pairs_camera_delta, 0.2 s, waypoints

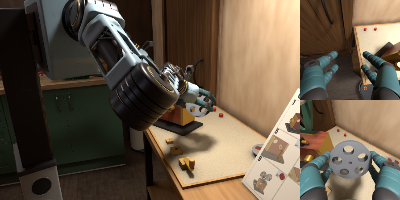R 173 9 888, 56 34 75, 77 10 -63, 86, tips 19 -50 131, 19 52 132, -19 52 132, -19 -51 132. L 24 -149 1262, 68 68 29, 11 29 -95, 57, tips 19 37 131, 19 -37 131, -19 -37 131, -19 37 131. Base. Camera 456, -5 -95 -31

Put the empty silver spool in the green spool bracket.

R: position x=-35 y=-35 z=+12 rotation rx=+11.7 ry=+3.7 rz=-7.6 grip=-15 thumb thumb_x=+0 thumb_y=+11 thumb_z=+1 index index_x=+0 index_y=-17 index_z=+1 middle middle_x=+0 middle_y=-17 middle_z=+1 ring ring_x=+0 ring_y=+17 ring_z=+1 | L: position x=+0 y=+0 z=+1 rotation rx=+0.3 ry=+0.3 rz=+0.0 grip=+1 thumb thumb_x=+0 thumb_y=+0 thumb_z=+0 middle middle_x=+0 middle_y=+0 middle_z=+0 ring ring_x=+0 ring_y=+0 ring_z=+0 | base forward=+0 left=+0 turn_left=+0.0
